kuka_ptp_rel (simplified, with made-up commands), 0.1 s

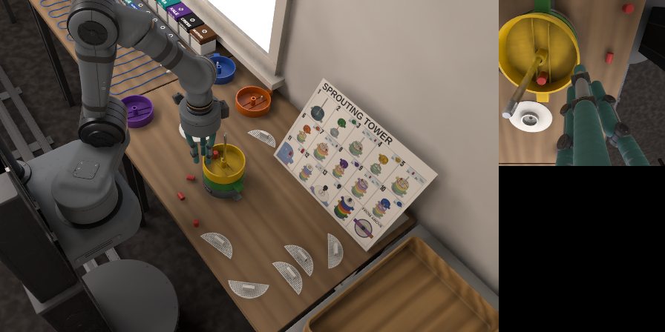R joints -44 75 1 135 -13 50 -3, 374 -11 159, 2 -1 -100, -66 -75 -1, 22. Torso joints 712. Base. Camera -21 -618 1092, 41 44 -80, 79 -61 8

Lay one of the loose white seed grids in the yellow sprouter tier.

PTP_REL {A1 2.43, A2 2.18, A3 1.85, A4 1.27, A5 0.87, A6 -3.52, A7 0.09}
